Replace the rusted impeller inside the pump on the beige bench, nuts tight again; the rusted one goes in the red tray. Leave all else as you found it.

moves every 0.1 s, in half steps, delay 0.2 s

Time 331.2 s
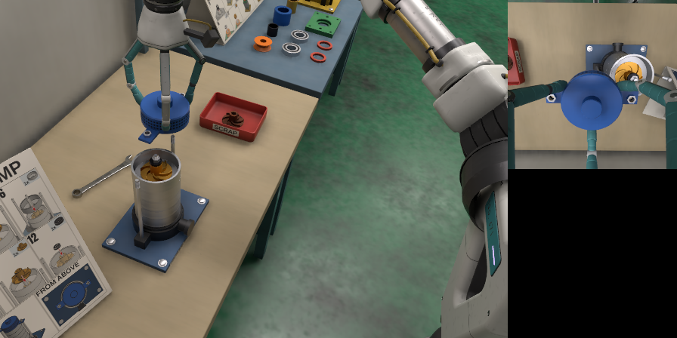C546 R476635417500600500423500436082t500452699i540524699m458523699e560573457

R496496423
R499496453
hold
Ri482488497m522487496
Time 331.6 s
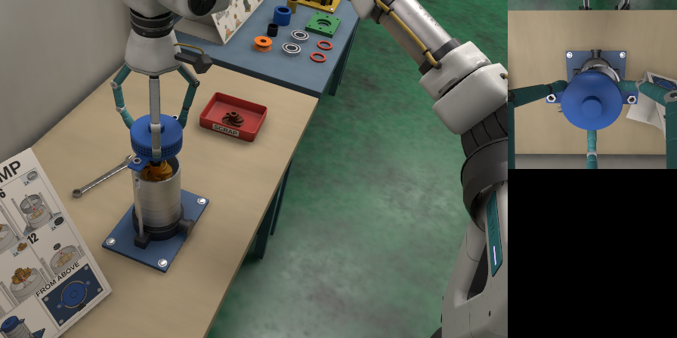C546 R475635402500600500422500437082t500452699i540524699m458523699e553571451

hold
R501496496
hold
R501500496500498500500
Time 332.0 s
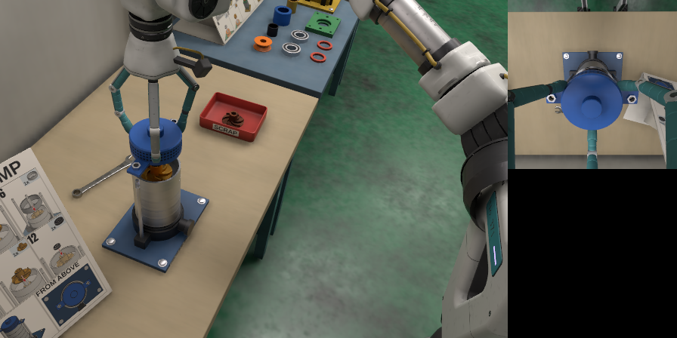C546 R475635400500600500422500437082t500452699i540523699m458524699e552571450

R501504496
R499510496500496500500
R499514494
R501516494
R501518496
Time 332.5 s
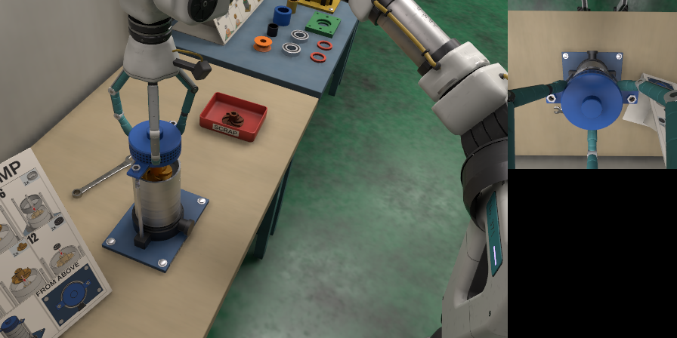C546 R474636400500600500423500436082t500452699i540523699m458524699e551571450

R501518498m521485496
R501520498
R501520498
R501520498e499508502
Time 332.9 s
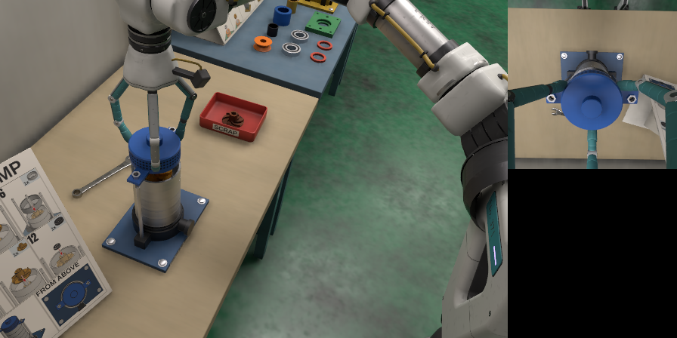C546 R474640400500600500424500436082t500452699i540523699m458524699e551573450

R501520498e501508504
R501520498e501508504
R503516497
hold
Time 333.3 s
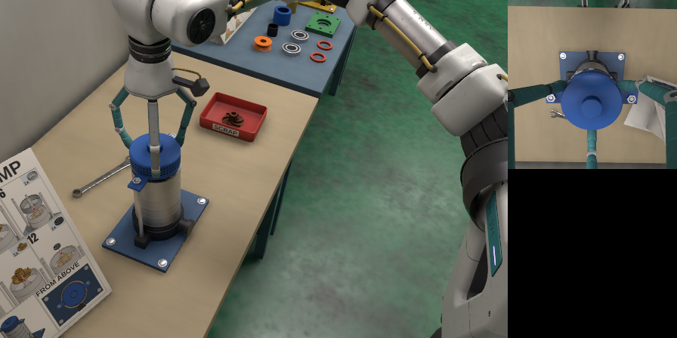C546 R474644400500600500424500436082t500452699i540523699m458523699e551574451

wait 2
R501502498t500508499i491494499m511493499
Rt500499500i500500501m500500501
Ri501500500m499500500
Rt500499500i501501500m499501500
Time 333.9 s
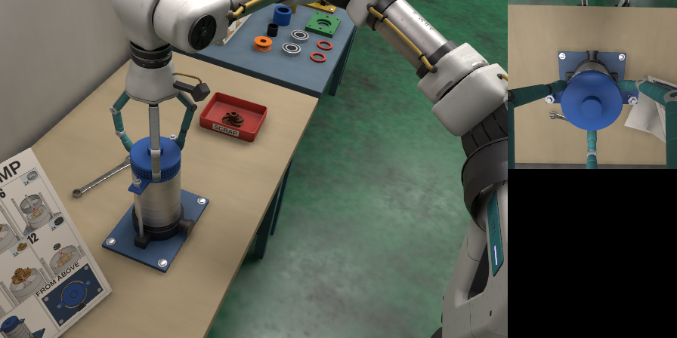C546 R474646400500600500424500436084t500451699i541524699m457524699e551575451

Rt500498500i502501499m499501499
Rt500497500i502501500m498501500
R501496496t500492500i507504500m494504500
Rt500494500
hold
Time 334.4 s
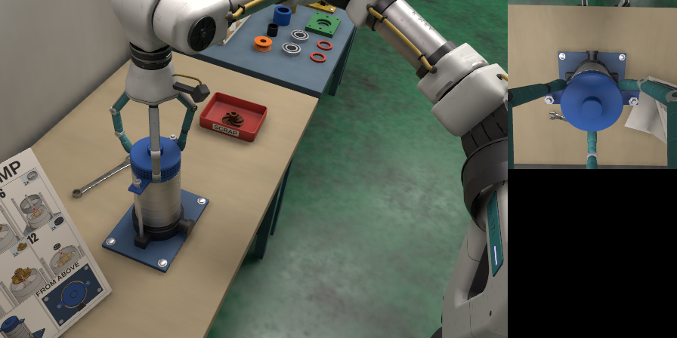C546 R474646400500600500424500436089t500449699i543525699m455525699e551575451

Rm499501500
Rt500500501
hold
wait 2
R501476498t500498500i502501500m498501500
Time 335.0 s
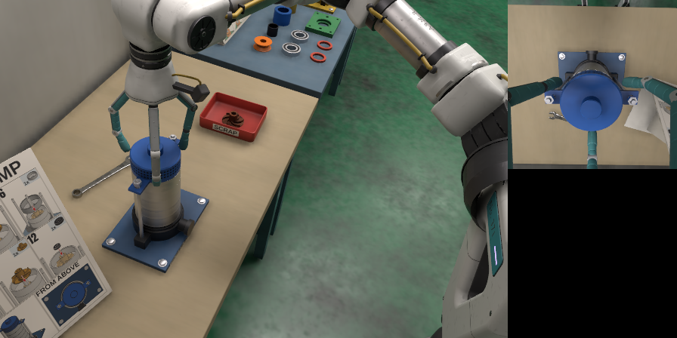C546 R474646399500600500424500436102t500443700i549528699m450529699e550575451

R502454500500498500500
R500432502502490500500m499501500
R502428508505478497500
R502444518510456491500
R503468530518432488500e483488479
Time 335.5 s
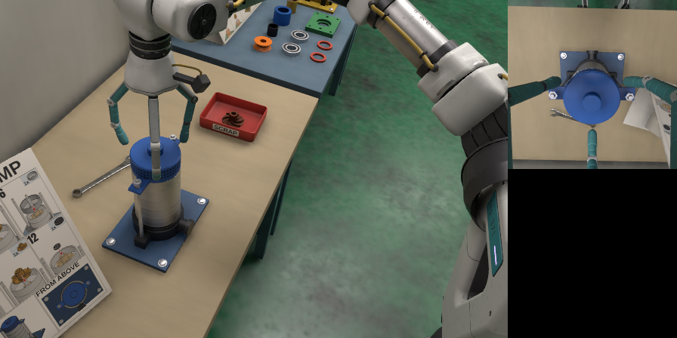C546 R474639400500600500425500433105t500441700i551529699m449530700e551572450

R503486540523412486500e486496485
R505494546528400487500e492498492
R507498546530398489500e500504502
R508498543531402493500e513502513
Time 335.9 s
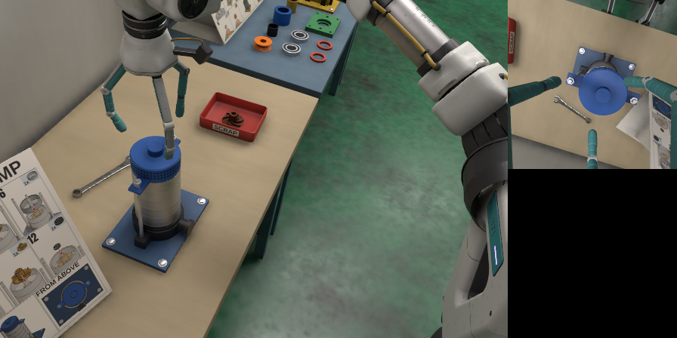C546 R475634405504600509450510414105t500441700i551529699m449530699e549570448

R508498535526418498500
R508498527518438500500
R506498515513464501500
R504500507506482501500
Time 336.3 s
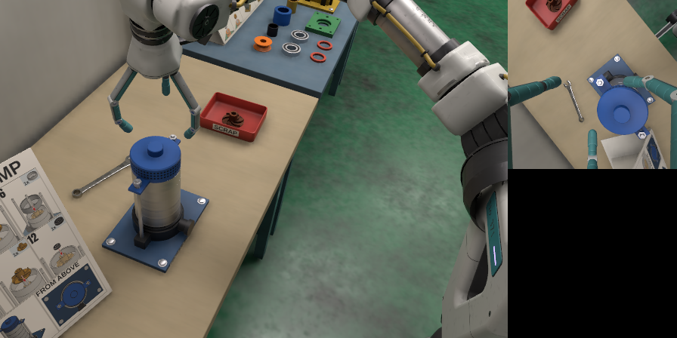C546 R475634414499597526503526403105t500441700i551529699m449530699e550570449

hold
hold
hold
Rt500501500
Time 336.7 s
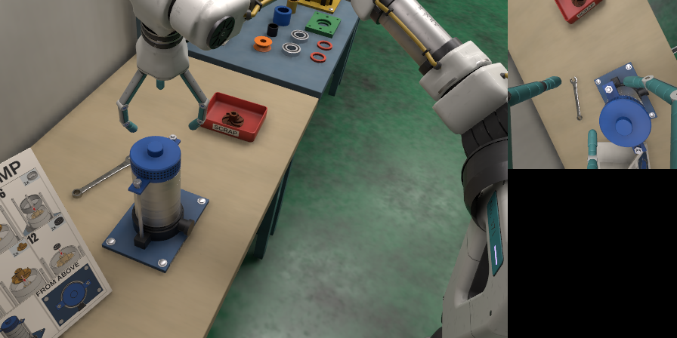C546 R475634416494595530519531407105t500441700i551529699m449530700e552571451

Rt500521505i494498504m506496504
Rt500557508i478491511m521487510
Rt500590498i458482513m539477513
Rt500606474i457481509m540476509
Rt500577469i467485502m530482503
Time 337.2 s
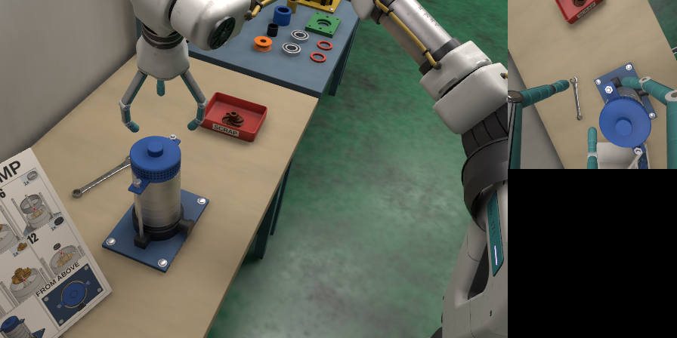C546 R475634416494595530519531407063t500480708i540525707m460523707e552571451

Rt500545473i486494500m513492500
Rt500510492i492496499m508495499
Rt500494504i496497496m505497496
Rt500467519i498495481m503500479
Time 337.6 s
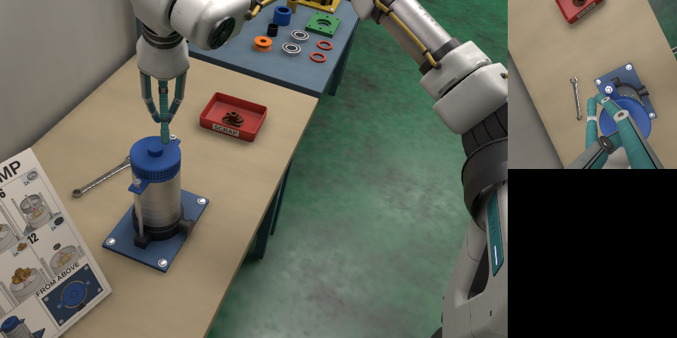C546 R475634416494595530519531407049t500576676i503509713m494502714e552571451

Rt500442522i503495454m495506453
Rt500436518i513501444m487512443
Rt500462506i513502457m487512462
Rt500476506i507505477m494509483
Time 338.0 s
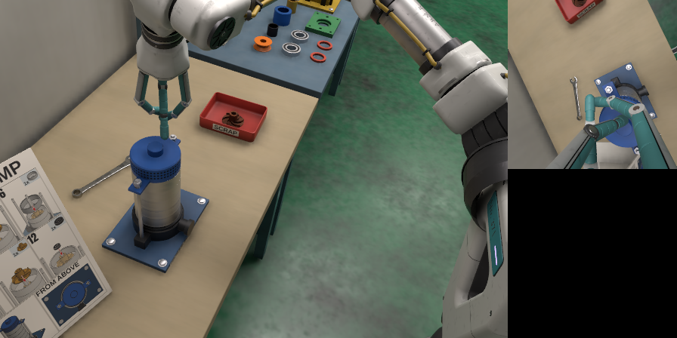C546 R475634416494595530519531407024t500544693i499506694m501495690e552571451

Rt500490501i506503494m496504494
Rt500494500i503501494m498501494
R501500496m498501495
R501514496
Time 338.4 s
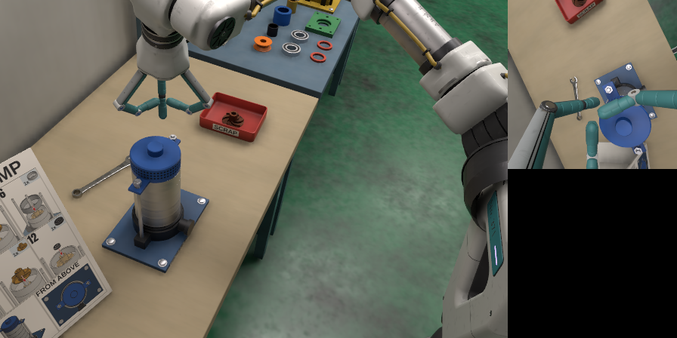C546 R475634416494595530519531407010t500505699i513508651m488507651e552571451

R501530498
R503544497
R505550497
R507546496
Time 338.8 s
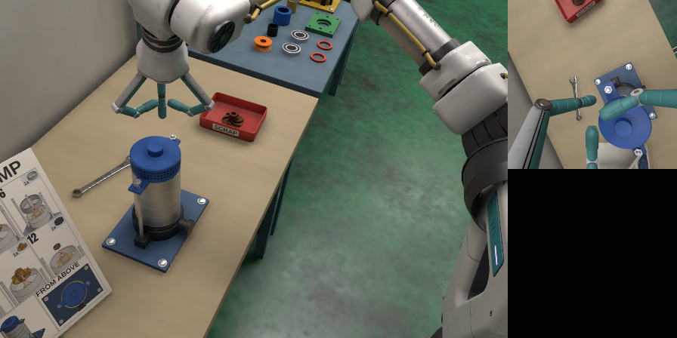C546 R475636416494595530519531407009t500500700i514508646m486508646e552572451

R507538494
R505524497
hold
hold
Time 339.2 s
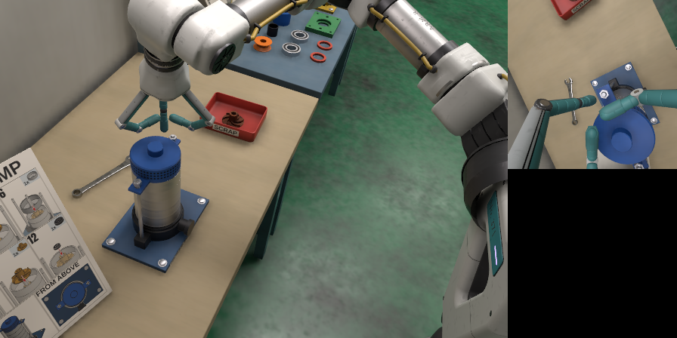C546 R476645416494595530518531407009t500500700i514508646m486508646e552577452

hold
hold
R503502495
R507506494
R513506493
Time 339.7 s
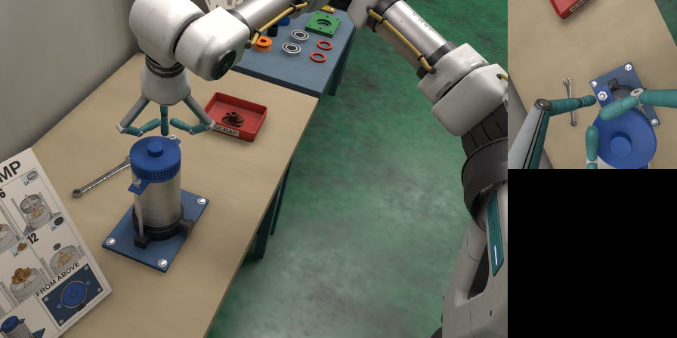C546 R476646416494595530518531407009t500500700i514508646m486508646e552577453

R519504491500504500500
R517500494500522500500e498496499
R511498495500540500500e489492486
R510498498500556498500e479492480
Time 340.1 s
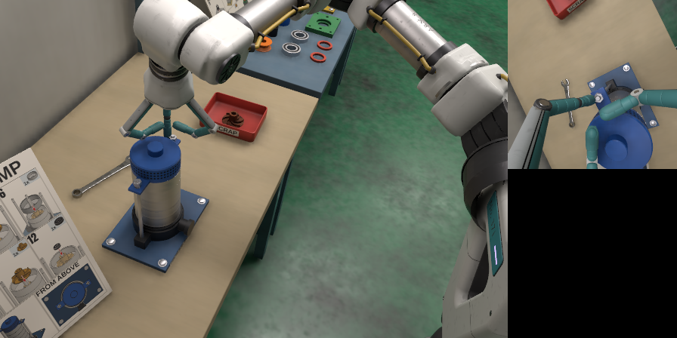C546 R478647415494595530517531406010t500499700i514508646m486508646e552577453

R508496498500562500500t500505499e479496480
R508496498500566500500t500506498e480488478
R507496494500566500500t500507498e481474472
R505496495500566500500t500508497e486474475
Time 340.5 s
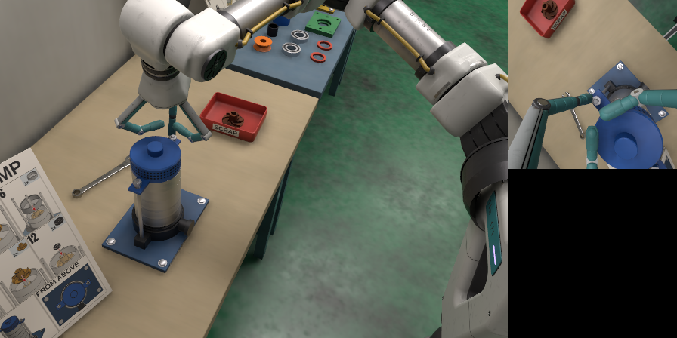C546 R479647416503595530489531405012t500495701i514508646m486508646e550576451

R504496493500566500500t500509497
R502496491500566500500t500509496
R502496489500566500500t500510496e483496481
R499496488500566500500t500510496e488496484
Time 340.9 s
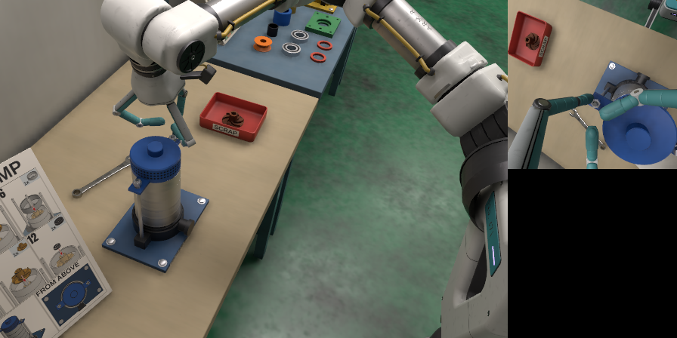C546 R481647416516595527451531418011t500497701i514508646m486508646e547572446

R499494488500562500500t500510496
R509488486500544500500
R519482485500518500500t500511496
R522478505500468502500
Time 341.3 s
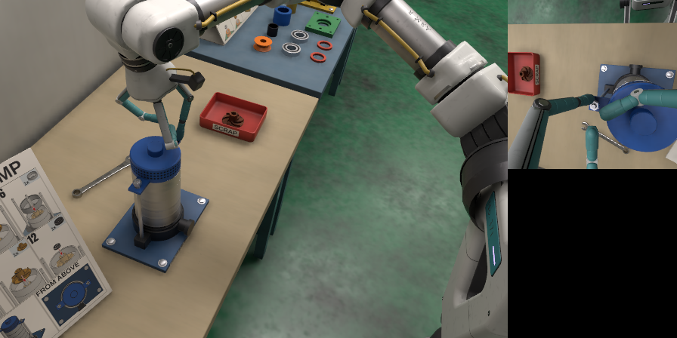C546 R482647414524595520427531439009t500499700i514508646m486508646e545571444

R517478527500422502500e538502538
R495486538500390500500t500496501e533510537
R472492529500376500500t500493503e525510529
R463504501500372500500t500493503e513516520
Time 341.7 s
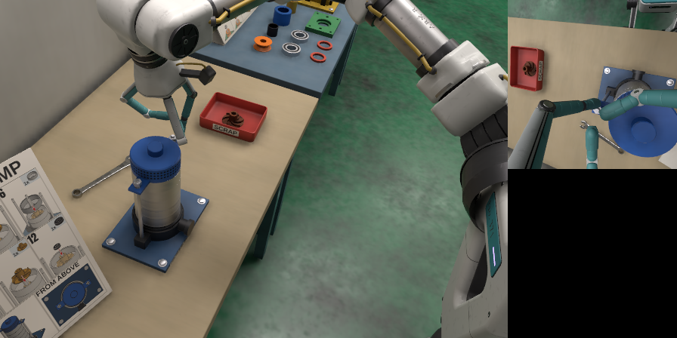C546 R484644417518595525442531424014t500508697i514508646m486508646e548570447

R467510475502378500500e515518521
R482514469502410500500
R494512477
R509508486
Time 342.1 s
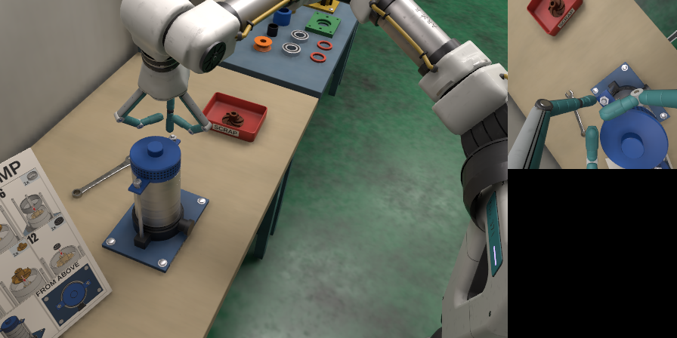C546 R478645418498595531505531405009t500501700i514508646m486508646e552572451

R518504488500498500500
R517500492500520500500
R512500497500540500500
R510500498500556500500
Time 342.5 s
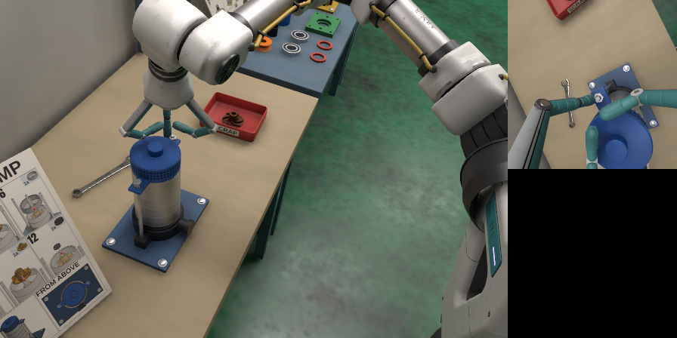C546 R478647415494595531517531407010t500499701i514508646m486508646e553574452

R508498498500564500500t500505498e478494478
R507498496500566498500e478496478
R507498494500566500500t500507497e483494481
R507498494500566500500e484498483
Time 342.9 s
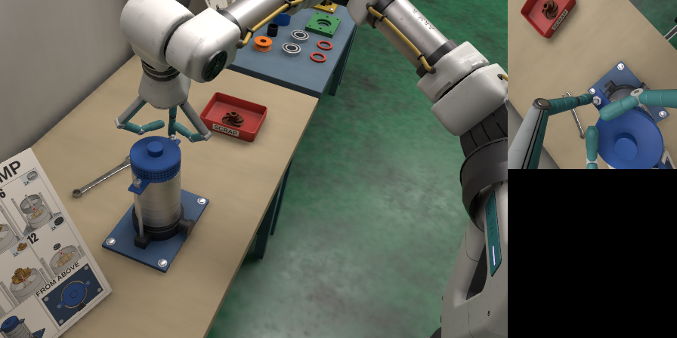C546 R480647416505595531484531406012t500496701i514508646m486508646e550573449

R504498493500566500500t500508496e481496480
R504498489500566500500t500508496
R500496490500566500500t500509497
R499496488500566500500t500509497
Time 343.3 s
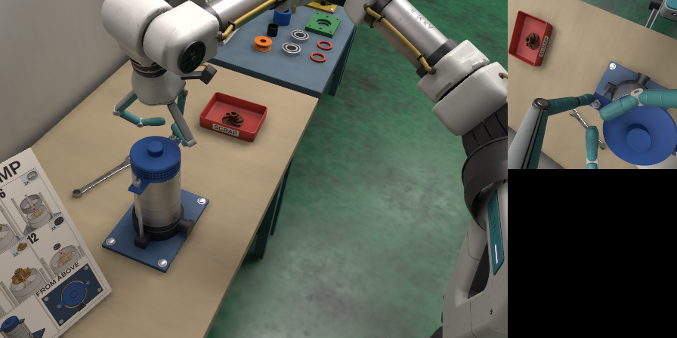C546 R481647416514595528455531416011t500497700i514508646m486508646e548572447

R499494488500564500500t500510497
R510490483500546500500t500511496
R521484485500520500500t500511496
R524480505500470500500t500510496e526494523
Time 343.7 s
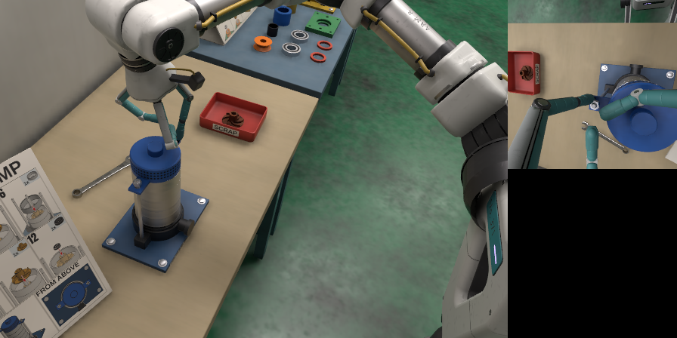C546 R482647415523595521429531437011t500497700i514508646m486508646e545572444

R517480529500424500500e537500536
R495486538500390500500t500496502e538506538
R472492529500376500500t500493503e523512527
R463502499500372500500t500493503e515516521
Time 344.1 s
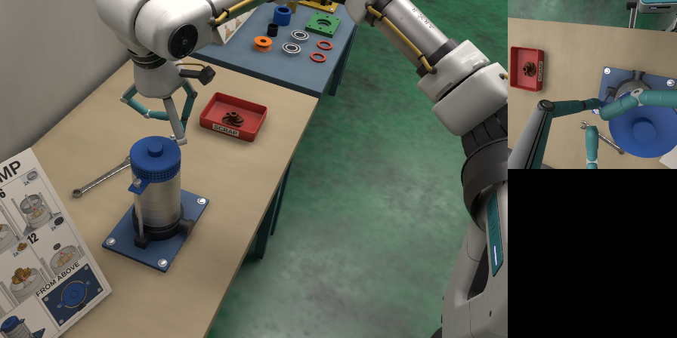C546 R484645417519595525442531424014t500508696i514508646m486508646e548571447

R467508473500376500500e515518521
R480508470500410500500
hold
R498500490
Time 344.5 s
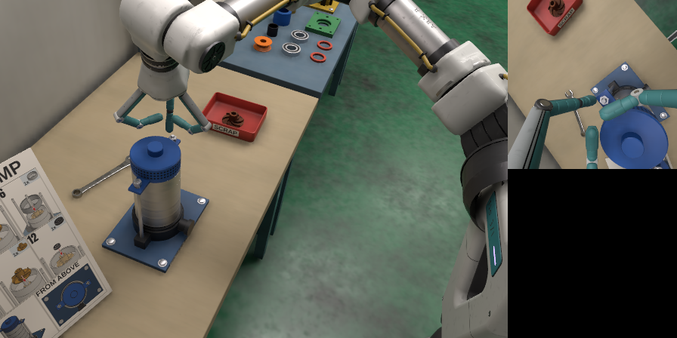C546 R477645417498595530505530405009t500500700i514508646m486508646e552573451

hold
hold
hold
R503504497
R505508497
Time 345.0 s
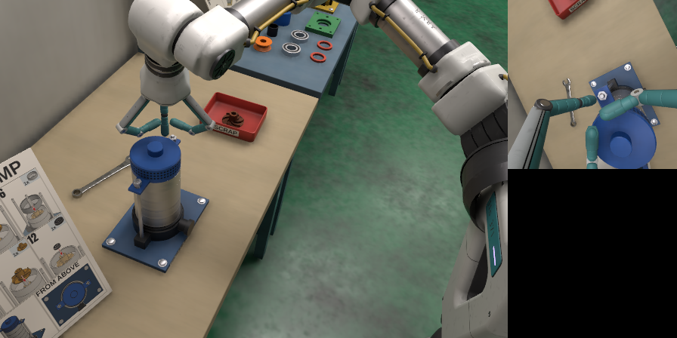C546 R476646416494595530518530407009t500500700i514508646m486508646e552573452

R513508493
R519504491500502500500
R517500492502520500500
R512498497502540500500
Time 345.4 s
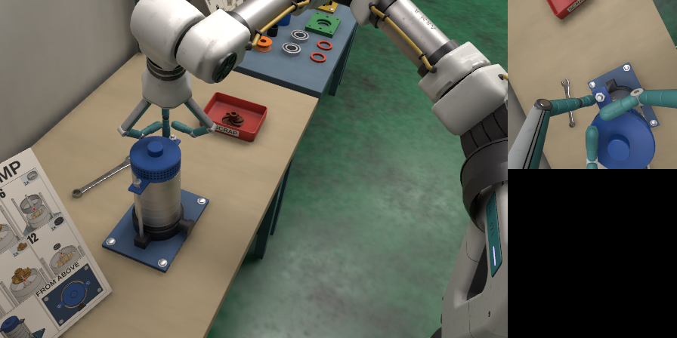C546 R477647416494595530518530406009t500500700i514508646m486508646e552574452

R510498498500556500500
R508498498500562500500t500505498
R507498496500566500500t500506498e481494480
R505496495500566500500t500507497
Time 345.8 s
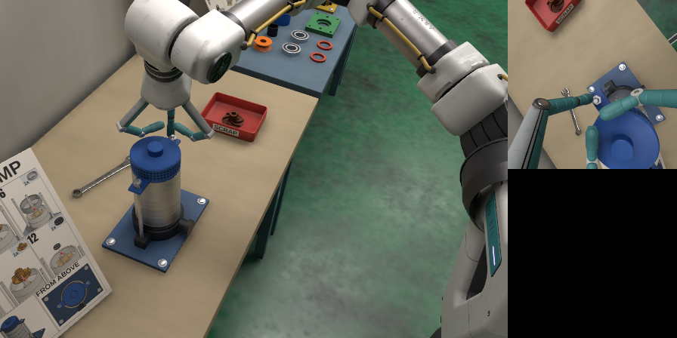C546 R479647416502595531493531405012t500496701i514508646m486508646e550574450

R504496493500566500500t500508497
R504498491500566500500t500508497
R504498489500566500500t500509497
R502496489500566500500t500509496e486500485
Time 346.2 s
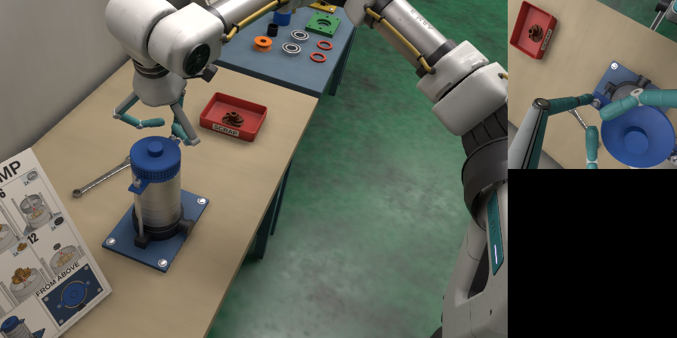C546 R481647416512595528463531412011t500496701i514508646m486508646e548573448

R499496488500566500500t500510496e486496483
R497494488500562500500
R509488486500544500500t500510496
R521482485500518502500
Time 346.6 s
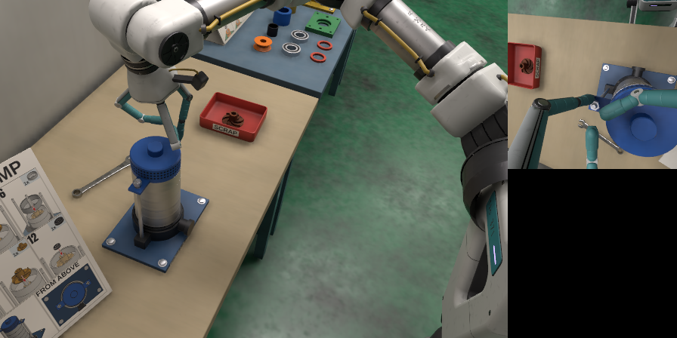C546 R482647415522595522434531432011t500497700i514508646m486508646e546573445

R524478505500468502500t500510496e526478516
R517480529500422500500t500505498e541474527
R493486539500390500500t500496502e536488529
R470492530500376500500t500493503e527506528
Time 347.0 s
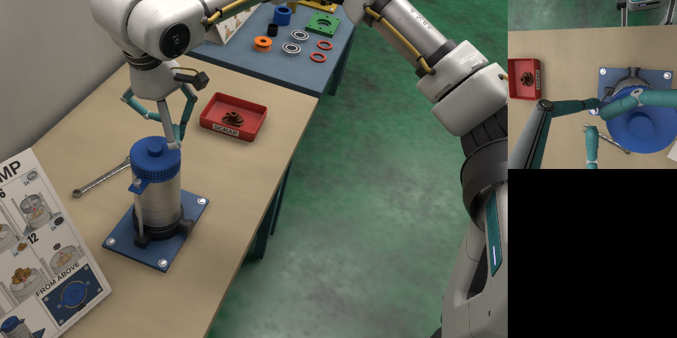C546 R484645415522595522432531434014t500508696i514508646m486508646e547570445

R463502501500372500500t500493503e518516524
R467510473502378500500e515516521
R482514467502412500500
R496514476500450500500
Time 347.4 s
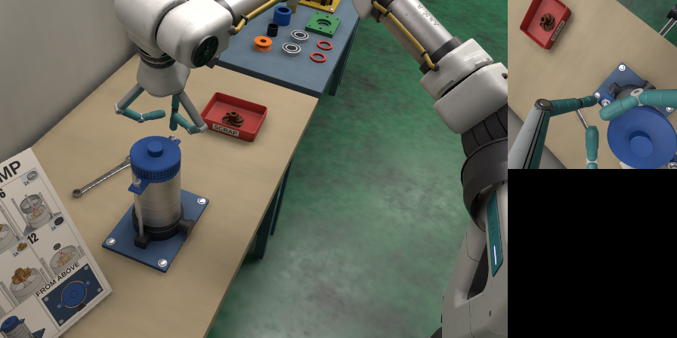C546 R478645419501595531498531405009t500501699i514508646m486508646e552570450

R509510486500480500500
R518504490500498500500
R517500492500520500500
R511498495500542500500
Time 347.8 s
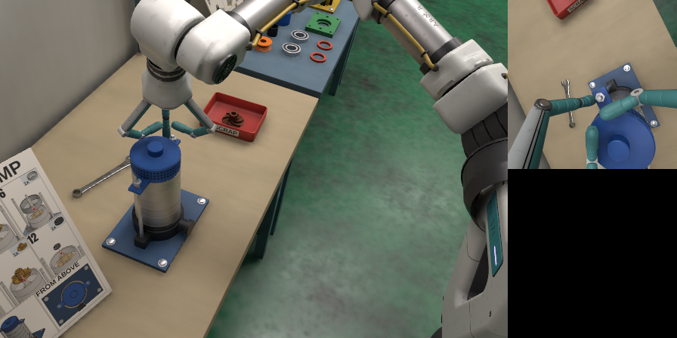C546 R477647416494595530518531407009t500500700i514508646m486508646e553571451

R508498498500556500500
R508498498500562500500t500505498e481494480
R507498496500566500500t500506498
R507496494500566500500t500507498
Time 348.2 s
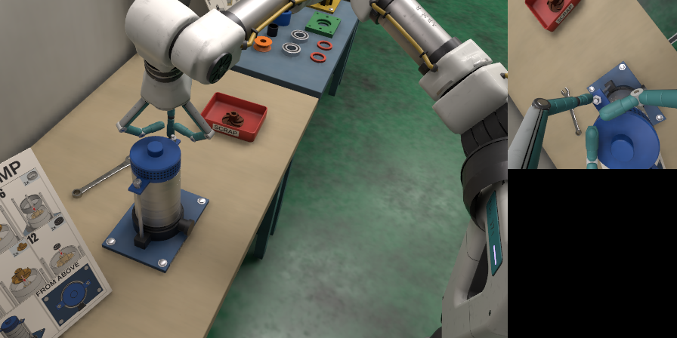C546 R479647416500595531498531405012t500496701i514508646m486508646e552571450

R506498492500566500500t500508497
R506498492500566498500t500509497
R504498491500568498500e481502482
R502496489500568500500t500510496e484500483
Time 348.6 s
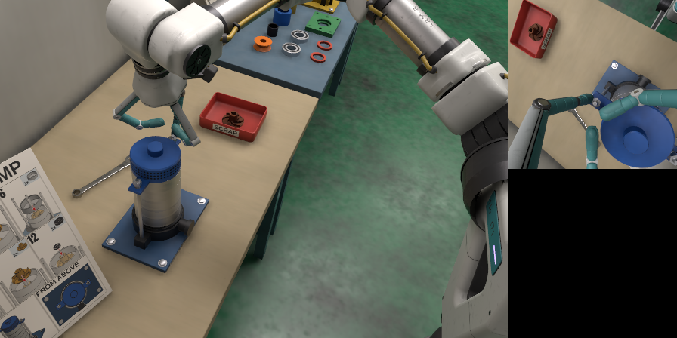C546 R480647416511595529464531412011t500496701i514508646m486508646e549570447

R499496488500566500500t500510496e486500485
R499496488500562500500e489498486
R508490484500546500500t500511496
R519482485500520500500t500511496
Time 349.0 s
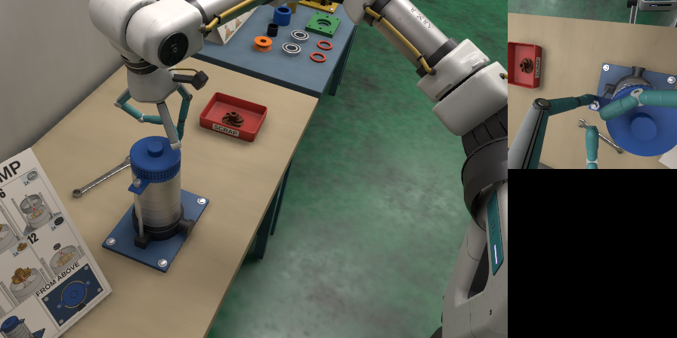C546 R482647415522595522434531431011t500497701i514508646m486508646e546570444

R524478505500470502500
R517480529500424502500
R495486538500390500500t500496501e533506535
R472492529500376500500t500493503
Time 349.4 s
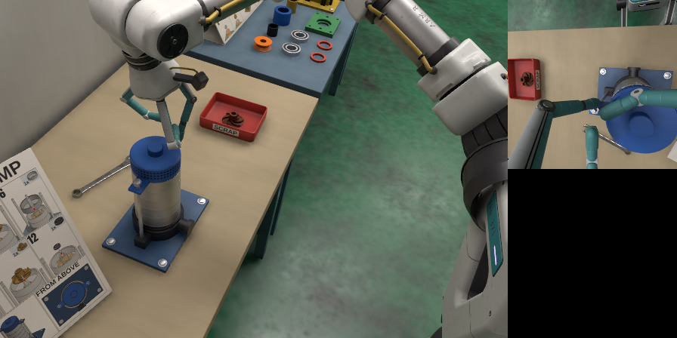C546 R484645415522595522432531434014t500508697i514508646m486508646e547568444

R463502501500372500500t500493503
R467510473502376500500e513520522
R480508470502410500500
Rt500499500
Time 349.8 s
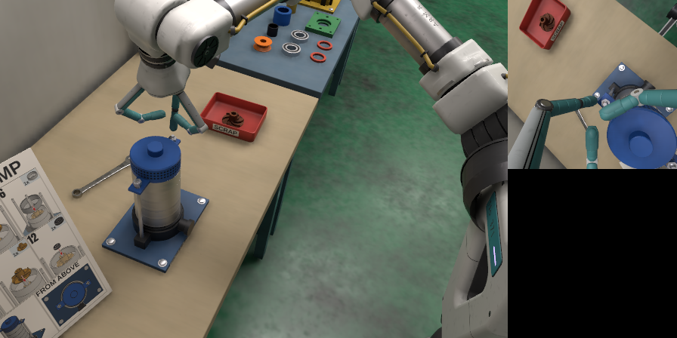C546 R478645418501595530498530405009t500501700i514508646m486508646e552570450

R497500488
hold
hold
hold
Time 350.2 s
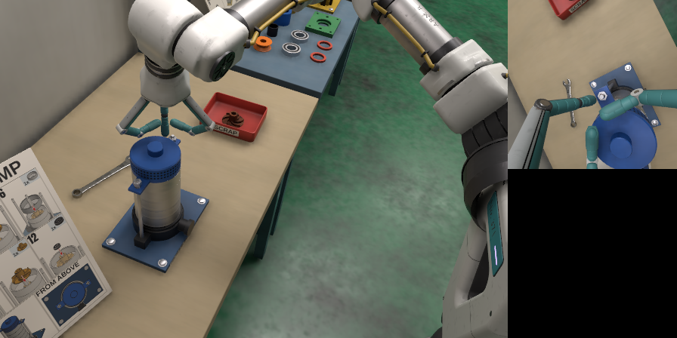C546 R476646416494595531518531407009t500500700i514508646m486508646e552571451

R503502497
R507506496
R513508495
R519504491500504500500
R515500494500520500500
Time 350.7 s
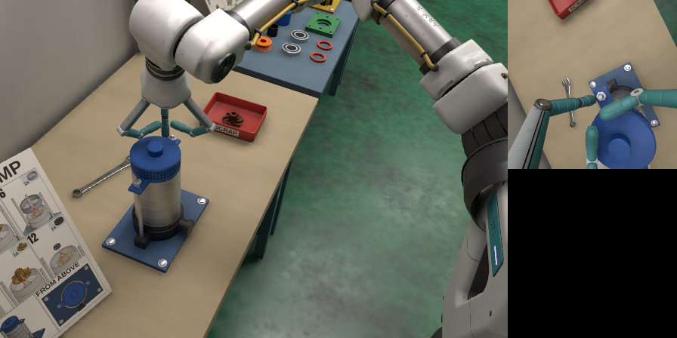C546 R477647416494595530518531407009t500500700i514508646m486508646e553571451

R512498497500540500500
R510498498500556500500t500503499
R508498498500562500500t500505498e481494480
R507498496500564500500e478492476
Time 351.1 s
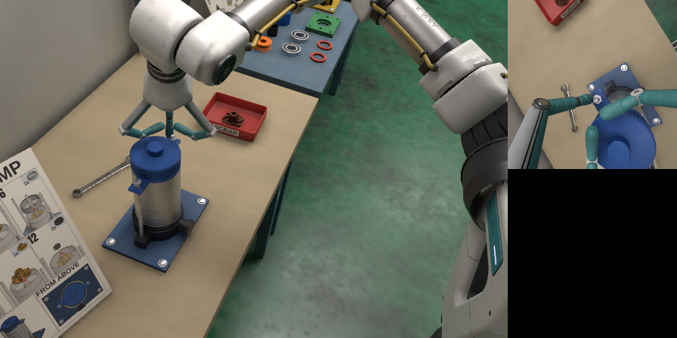C546 R479647416498595531506531405011t500496701i514508646m486508646e552571451

R507496494500566500500t500507498
R506496492500566500500
R504498491500566500500t500508497
R504498489500566500500t500509497
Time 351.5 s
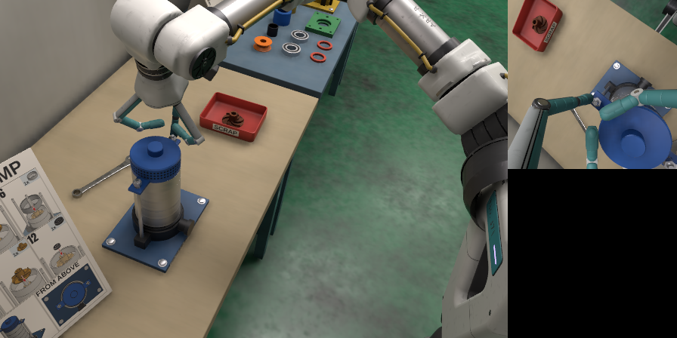C546 R480647416509595530472531409011t500496701i514508646m486508646e549570448

R502498489500566500500t500509496e481500482
R499496488500566500500t500510496e484500483
R499496488500562500500e489498486
R510490483498546500500t500511496
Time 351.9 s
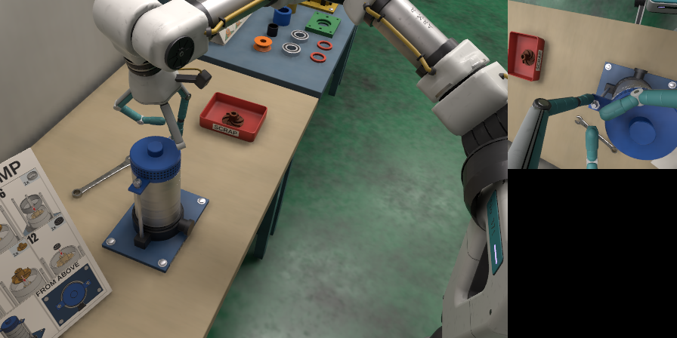C546 R482648416519595525441531426011t500497701i514508646m486508646e547570445

R521484485498518500500
R524478505500470500500t500510496
R517478529500422500500t500505498e535500535
R495486538500390500500t500496502e533510537
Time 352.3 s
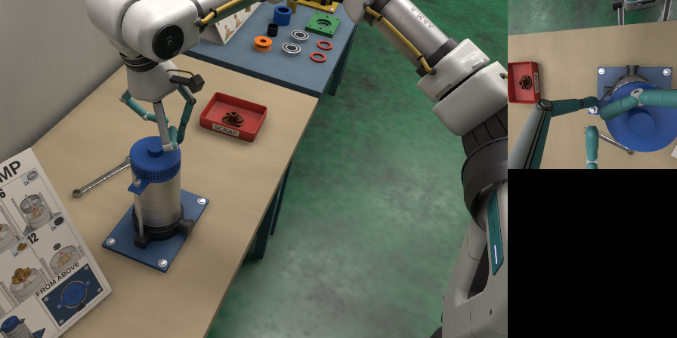C546 R484646414524595519426531440013t500506697i514508646m486508646e546569444

R470494530500376500500t500493503e528514532
R461502501500372500500t500493503e516518523
R467510473502376500500t500496501e513518520
R482512467502410500500
